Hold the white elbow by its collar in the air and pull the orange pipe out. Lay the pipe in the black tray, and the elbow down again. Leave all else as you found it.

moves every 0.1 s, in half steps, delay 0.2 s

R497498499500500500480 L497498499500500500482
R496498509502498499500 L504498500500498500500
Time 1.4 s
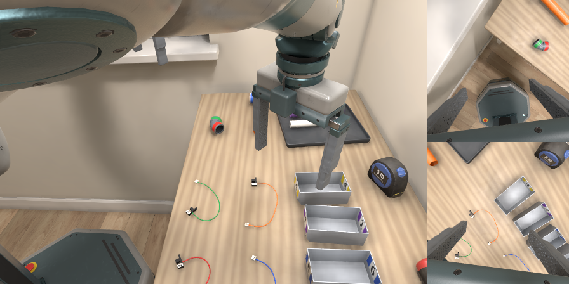C540 R530590342500600500563500422128e486493275 L454570433500600500563500422128e394517491

R496498524503494498461 L515498498500496500472
R494498551507486496500 L533500496499492498500
R491498576510478494480 L551500495501486497482
R489498603515472491500 L570500492501480497500
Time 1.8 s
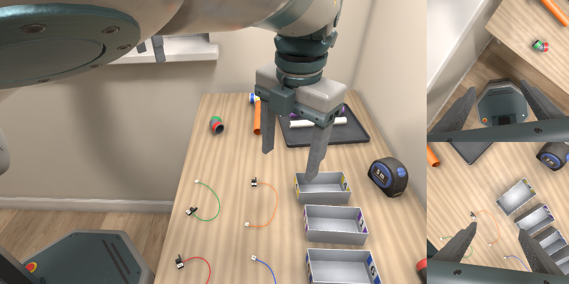C540 R530590347501600502566501425073e486493276 L457570432500600500565500424078e395517489

R487500623519466488481 L589500488500476496482
R485500636520462487500 L602500486500474496500
R485500643520460487500 L609502487501472494500
R484502646523458488500 L614502486501470494500
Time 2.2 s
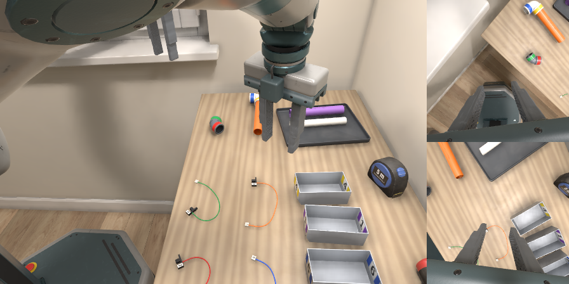C540 R528590363505599510578503437048e490492285 L469570431501600500573499432056e403517482

R484504646523458488500 L614504486501470494500
R484510642523458488500 L613508485500470493500
R484518637523458488500 L611514486502470492500
R483532625523460488500 L600518487502472492500
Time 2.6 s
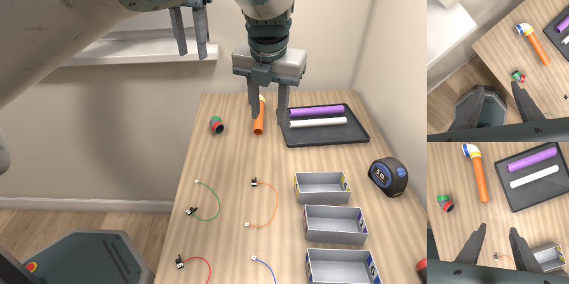C540 R526592389507597525591503460048e494493297 L490571428502600500585498447056e413518469

R485548605521464489500 L588520490501476494500
R490552579519470488500 L570518492501482494500
R492548556514478492500 L552516494501486494500
R493532535510486494500 L533510496502490496500
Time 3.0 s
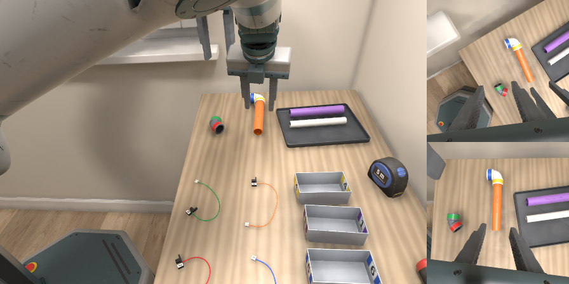C540 R524600406507593536598501479048e498498307 L505575426504600501591496458056e421520455

L515504498
R495504508503496498500
hold
hold
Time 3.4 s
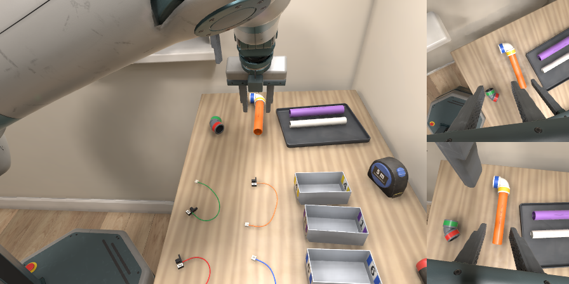C540 R523603409507592539599500483048e500501309 L508576426505600502592496461056e424521449

L497498502499500498500
hold
hold
hold
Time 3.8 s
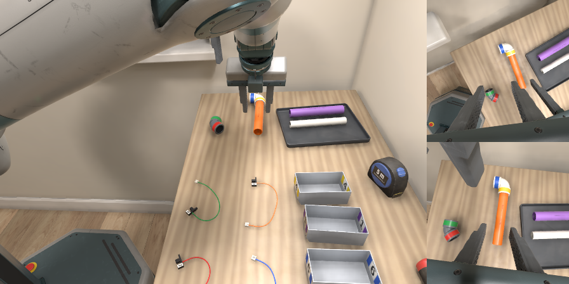C540 R523603409507592540599500484048e500502309 L508576426506600502592495461056e424521450

hold
R497496499 L494496499
R494494499
L493496500
R496496500
hold
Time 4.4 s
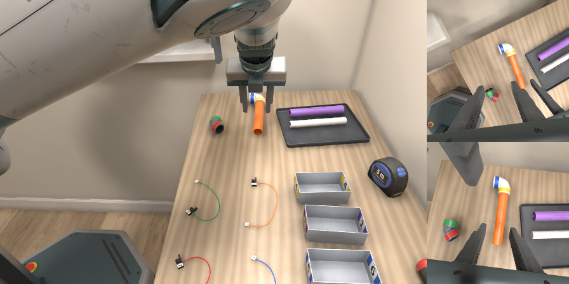C540 R523603409507592540599500484048e500501309 L508576426506600502592495461056e423521450

hold
L497498499
R497500499
R500514500
R503530498
R504554500
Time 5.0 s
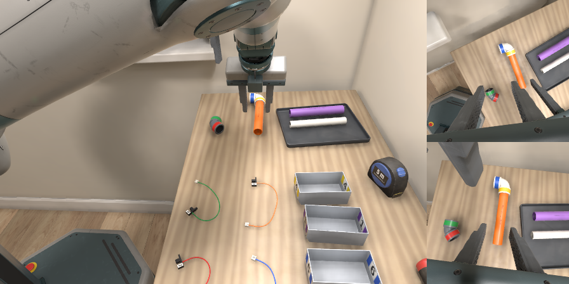C540 R523603409507592540599500484048e500502309 L508575426506600502592495461056e423521451

R504568500
R500568500
R500554500
R497532499
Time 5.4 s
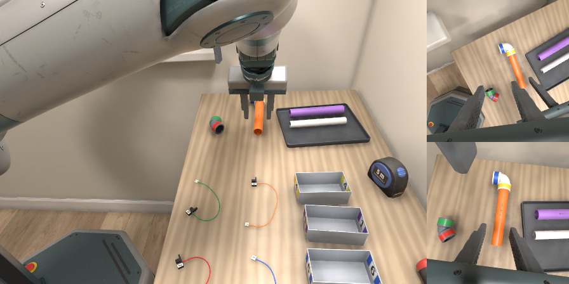C540 R524612409506592539599500484048e502506312 L508575426506600502592495461056e423521450

hold
hold
R496498500500500500460
R497498499500500500460
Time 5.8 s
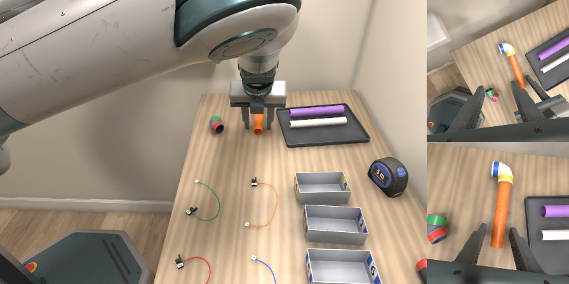C540 R524617409507592540599500484048e503508313 L508575426506600502592495461056e423521451

R497498499500500500460
hold
hold
R497498502500500500466
hold
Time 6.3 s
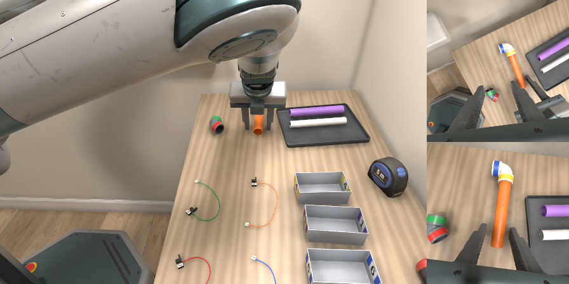C540 R524617409506592540599500484024e503508313 L508575426506600502592495461056e423521451

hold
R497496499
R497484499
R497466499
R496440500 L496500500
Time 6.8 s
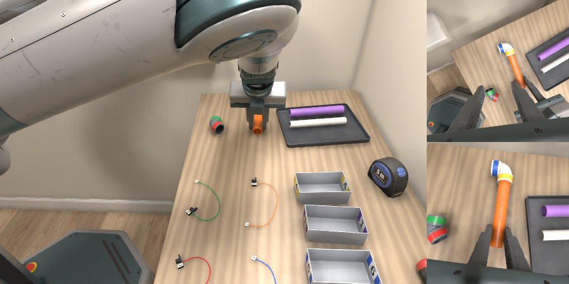C540 R524617409506592539599500484024e503508313 L508576426506600502592495461056e423521450

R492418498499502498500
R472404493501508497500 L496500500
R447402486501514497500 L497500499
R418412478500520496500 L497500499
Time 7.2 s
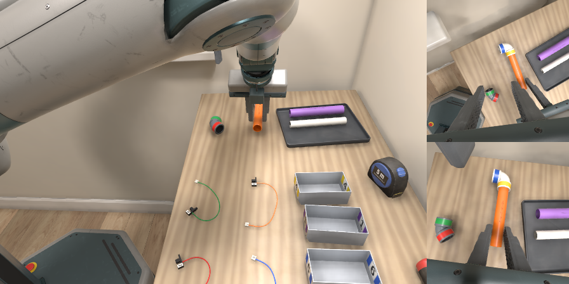C540 R522604409508591540598499482017e500502310 L508576426506600502592495461056e423521451

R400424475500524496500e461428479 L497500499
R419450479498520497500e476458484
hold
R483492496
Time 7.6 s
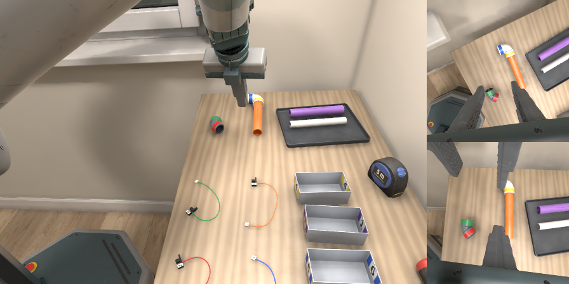C540 R509593405515591538595497470000e494489306 L508576426506600502592495461056e423522450

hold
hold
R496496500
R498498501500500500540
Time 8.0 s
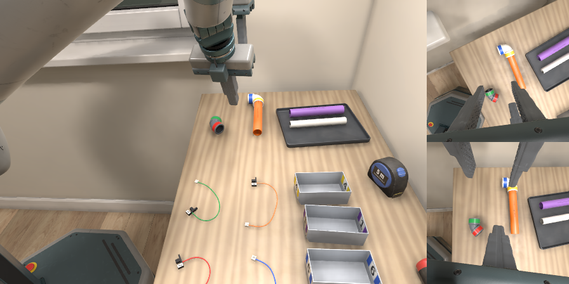C540 R508593405515591538595497469000e493489305 L508576426506600502592495461056e424522450

R509506504500496500540
R525518506500492500536
R547534511501486502500
R563548515500482504500
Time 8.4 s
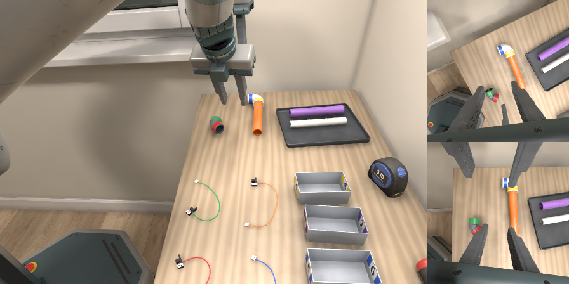C540 R510593405514591538596497471048e494490305 L508576426506600502592495461056e423522450

R572566517500480504500
R569580516499480503500
R547588511501486502500
R525584506
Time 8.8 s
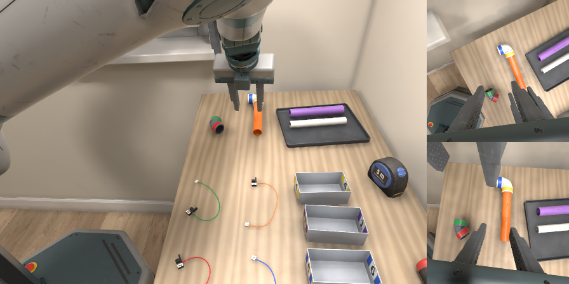C540 R521603408508592539598500481048e500502308 L508576426506600502592495461056e423522450

R506568501502496499500
R498548501
R497526499
hold
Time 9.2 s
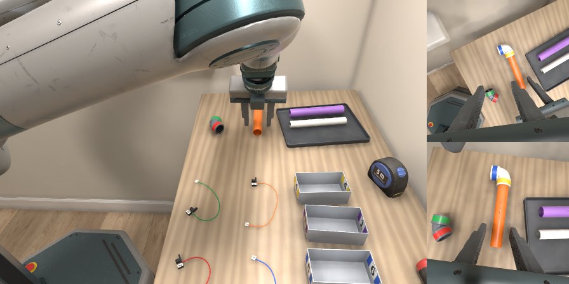C540 R524616409506592540599500485048e503510311 L508576426506600502592495461056e423521451

R497502499
R497500499500500500460
R497498499500500500460
R498498501500500500463
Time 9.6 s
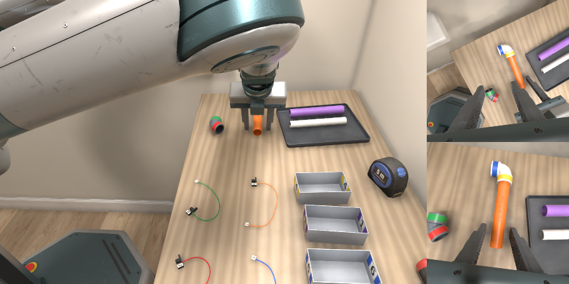C540 R524617409506592540599500485037e503510311 L508576426506600502592495461056e423522450

hold
R497494502
R496482500
R496464500
R497438499499502498500
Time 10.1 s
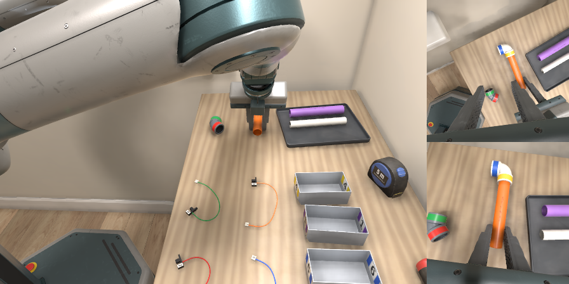C540 R524617409506592540599500485024e503510311 L508576426506600502592495461056e423522450

R492418498
R470404493501508497500 L496498500
R443400488501514497500
R417410480500522496500
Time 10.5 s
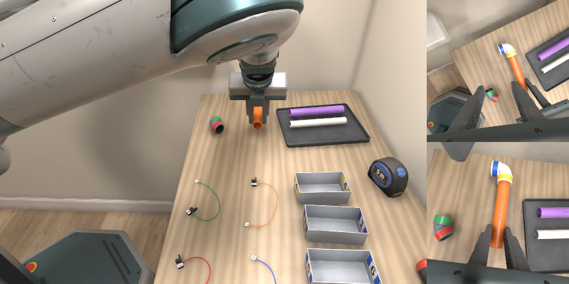C540 R524608408507592539599499484024e501504308 L508576426506600502592495461056e423522450

R401422477500526496500e458416489
R398438476500526496500e469444484
R409448479500524496500e478464483
R428462483499520498500
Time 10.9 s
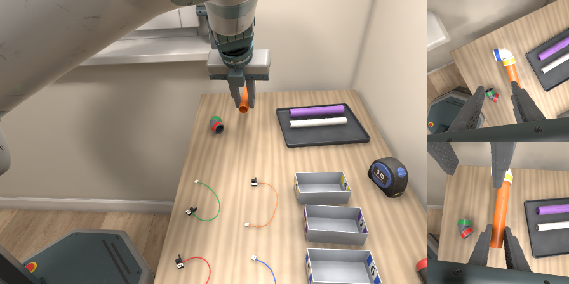C540 R509593405515591538596496471024e494490305 L508576426506600502592495461056e423522451

R448472488499514498500
R468482494
L497498502
hold
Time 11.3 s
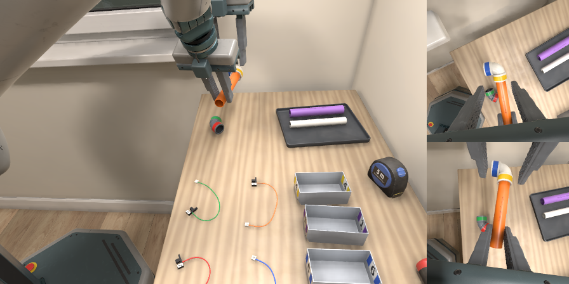C540 R500588403520591536592495462024e491486304 L508576426506600502592495461056e424522450

hold
R497498499
hold
L497504499
L497516499
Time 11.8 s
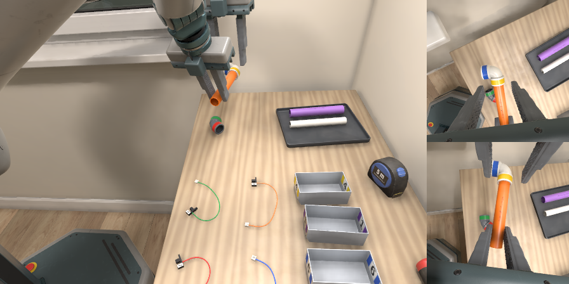C540 R499587402520591536592495462024e491485304 L508576426506600502592495461056e423522450

L498532501498500501500
L498548501
L499550503
L498548501
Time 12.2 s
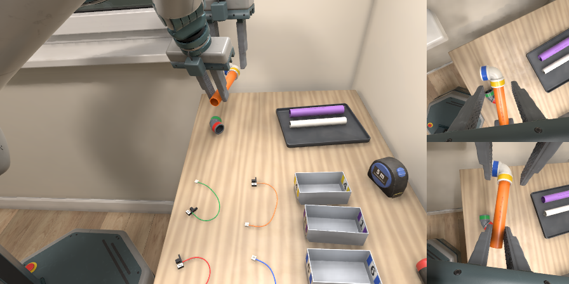C540 R499587402520591536592495462024e491485304 L508581426505600501592495461056e424524451

L498532501
hold
hold
L497500499500500500460
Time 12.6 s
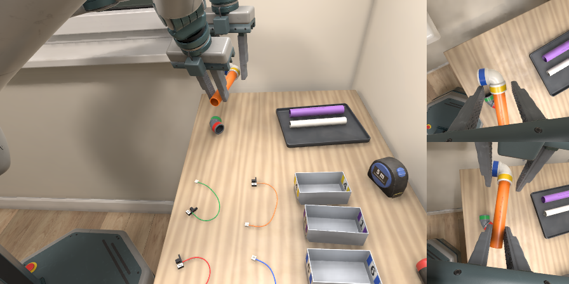C540 R499587402520591536592495462024e491485304 L509587426505600501592496461056e424529452

L497498499500500500460
L497498499500500500460
L496498500500500500490
L496498500500500500490
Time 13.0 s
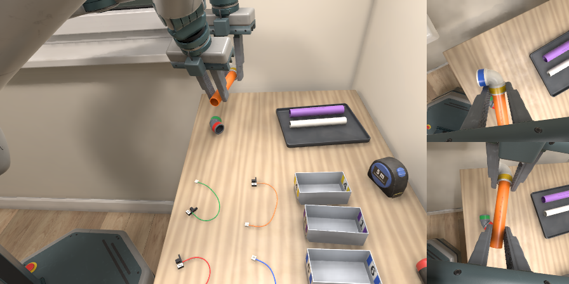C540 R499587402520591536592495462024e491485304 L509588426505600501592496461032e424529451

R496496498501502497500 L496498500500500500490
R494496490500502496500
R492498486496502486500e500498507
R493498485490502473500e501496528
R494500487484500463500e505498551 L497498507503498501500
R495498489480500456500e507500569
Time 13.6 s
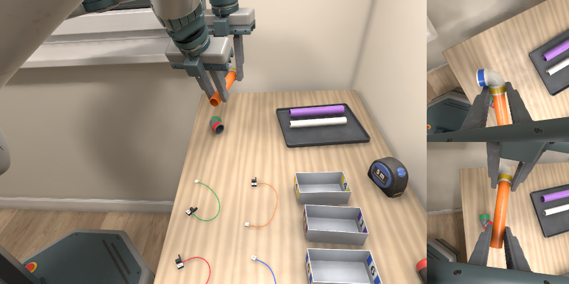C540 R499587401525590535591489461024e491485304 L509588425505600500592495461032e424529452

R495498489479502454500e510506581
R495498489478502453500e510510592
R495498489479502454500e516524594
R495498489480502456500e528552586
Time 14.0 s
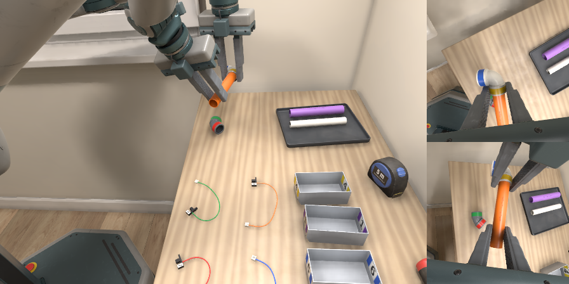C540 R499587400544586527587467462024e492485316 L509588425505600500592495461032e424529451

R494498490486502473500e535564542
R493500488497500499500e531558481
R491500485506500522500e524544424
R488500481513500537500
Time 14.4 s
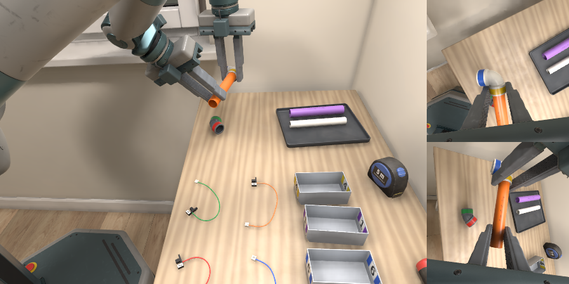C540 R499587400561577520578447466024e496493324 L508588425505600500592496461032e424529451

R486502478516500544500e507530383
R484502477518500548500e501528380
R485500479514500541500
hold
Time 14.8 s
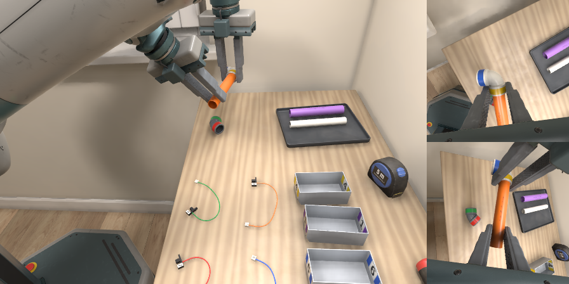C540 R498587399546584527586464464024e498498307 L508588424504600500592497461032e425529450

hold
hold
hold
hold
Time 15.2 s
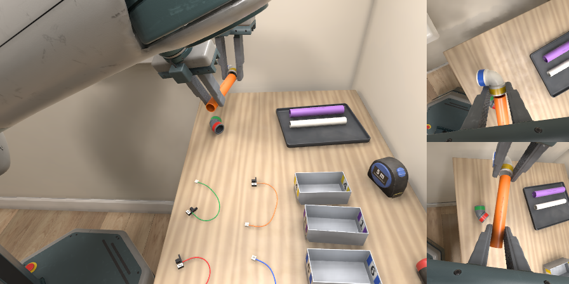C540 R497587396534589530590479462024e498499299 L509588427505600501592496462032e424529451

R492498486
R488500472500502500500
R495502454501508502500 L496498500
R512506443504518502500e491510447 L496500500
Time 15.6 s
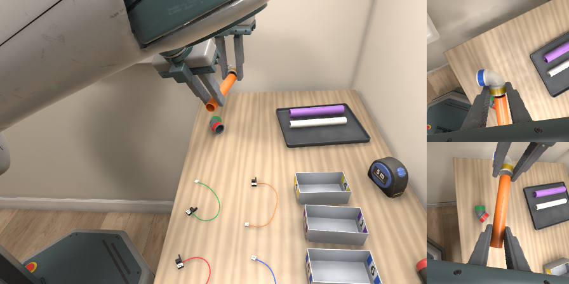C540 R497588395533589530590479462024e497499298 L509588426505600501592496462032e424529451

R543508448505530504500e489504455 L496504500500498500500
R570512461505540504500 L497506502498498501500
R591514477505544504500 L497506502
R600514487506546506500 L498508504498498501500
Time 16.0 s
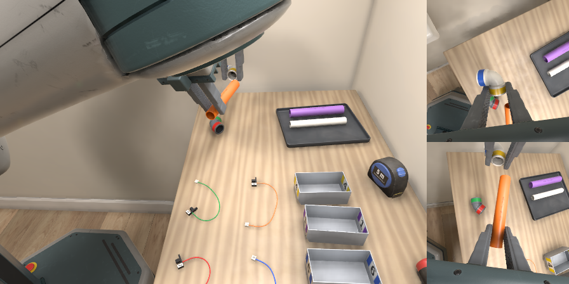C540 R500589387535589529586482452024e496501290 L509588426505600501592496462032e424529451

R603514495506548506500 L497510502
R603512502508548505500 L497510502500496500500
R601514511507548503500 L496512500498496501500
R598514517507548503500e512492561 L495512503498496501500
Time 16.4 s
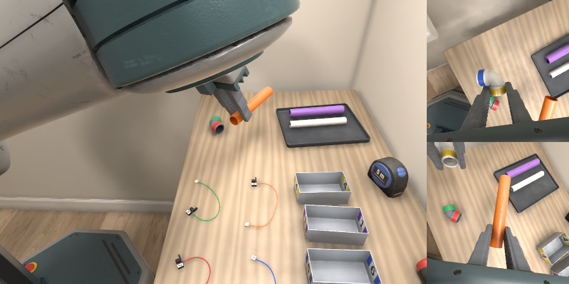C540 R516592385538590522571487431024e497502291 L509590427504600501593496463032e424530451

R597512524507548503500e512490573 L495514503498496501500
R596512530508548505500 L495514503498496501500
R593514532508548505500 L495514503498496501500
R589518534508546505500 L497512502498496501500
